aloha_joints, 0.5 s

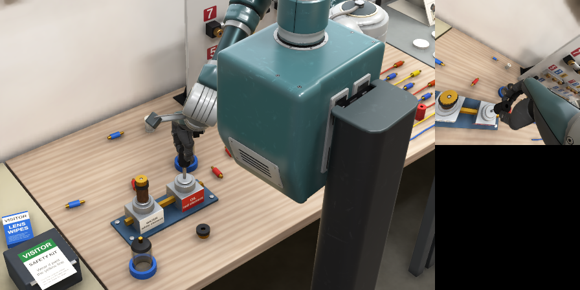R joints 88 26 -132 125 -145 86 -37, 406 -78 158, -1 -1 -100, 90 -43 0, 18, tips 16 29 124, 24 63 126, 5 62 125, -10 43 56, -22 42 51. Torso joints 859. Base. Camera -480 708 1136, 55 -55 -63, -71 -71 1
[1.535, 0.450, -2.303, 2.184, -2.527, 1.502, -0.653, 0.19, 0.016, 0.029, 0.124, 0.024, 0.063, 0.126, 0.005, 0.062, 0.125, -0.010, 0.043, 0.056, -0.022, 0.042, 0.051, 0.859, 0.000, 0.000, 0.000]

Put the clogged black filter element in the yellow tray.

[1.614, 0.757, -2.289, 2.292, -2.371, 1.612, -0.502, 0.04, 0.017, 0.048, 0.118, 0.022, 0.052, 0.122, 0.005, 0.054, 0.122, -0.010, 0.043, 0.056, -0.021, 0.042, 0.051, 0.859, 0.000, 0.000, 0.000]
